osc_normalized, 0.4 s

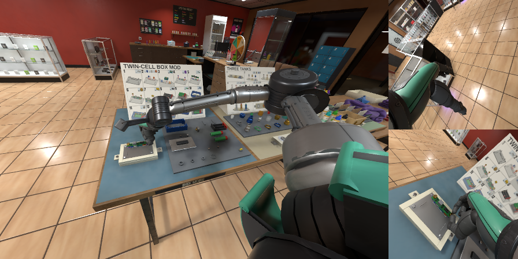R 534 -194 37, 5 1 -100, 100 -4 5, 0, tips 19 36 106, 19 56 108, 6 44 73, -10 40 65, -22 40 59. L 477 359 298, 0 0 -100, -85 -53 0, 96, tips 15 12 123, 21 -106 124, 4 -106 125, -13 -107 122, -28 -104 102. Base. Head -40 30. Camera 130 -59 400, 59 -56 -59, -64 -76 9

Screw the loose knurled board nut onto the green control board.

[0.000, 0.000, 0.000, 0.000, 0.000, 0.000, 0.94, -0.050, -0.001, -0.004, 0.044, 0.006, 0.000, 0.000, 0.000, 0.000, 0.000, 0.000, 0.000, 0.000, 0.000, 0.000, 0.000, 0.000, 0.000, 0.000, 0.000, 0.000, -1.00, 0.000, 0.000, 0.000, 0.000, 0.000, 0.000, 0.000, 0.000, 0.000, 0.000, 0.000, 0.000, 0.000, 0.000, 0.000, 0.000, 0.000, 0.000, 0.000, 0.000]
